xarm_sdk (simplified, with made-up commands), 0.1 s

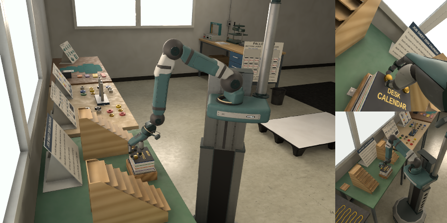R 233 -456 964, 0 0 -100, 32 -95 0, 6, tips 9 32 125, 22 61 126, 6 45 70. Base. Camera 1455 -83 1750, -91 -16 -38, -18 98 2
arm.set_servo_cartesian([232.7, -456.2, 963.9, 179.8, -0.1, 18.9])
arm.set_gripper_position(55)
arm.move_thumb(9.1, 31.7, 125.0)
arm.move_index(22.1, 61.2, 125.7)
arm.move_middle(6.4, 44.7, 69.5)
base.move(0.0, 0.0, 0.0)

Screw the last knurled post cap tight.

arm.set_servo_cartesian([232.5, -456.3, 963.8, 179.9, 0.1, 18.7])
arm.set_gripper_position(0)
arm.move_thumb(19.1, 45.7, 120.0)
arm.move_index(17.1, 50.2, 121.7)
arm.move_middle(6.4, 44.7, 68.7)
base.move(0.1, 0.0, 0.0)
